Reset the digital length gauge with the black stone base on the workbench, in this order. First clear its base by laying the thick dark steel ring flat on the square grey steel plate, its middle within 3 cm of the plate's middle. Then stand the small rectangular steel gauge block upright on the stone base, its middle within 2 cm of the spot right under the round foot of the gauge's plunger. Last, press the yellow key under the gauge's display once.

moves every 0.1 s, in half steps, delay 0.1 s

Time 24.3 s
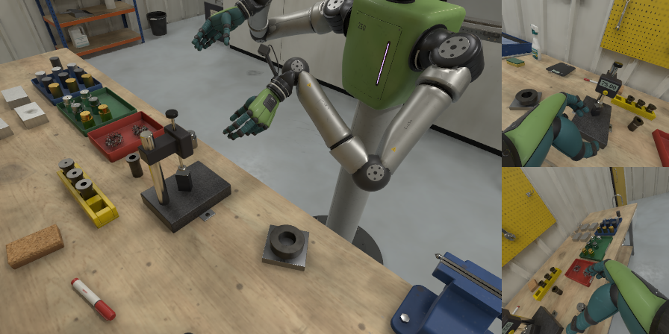C542 R464584496469553421413518546096t515488623i521606624m504606625r487607622l472604602e505605590 L482615430424564510513500599057t515489624i524417625m506417625r490459566l479461560e571631399

done
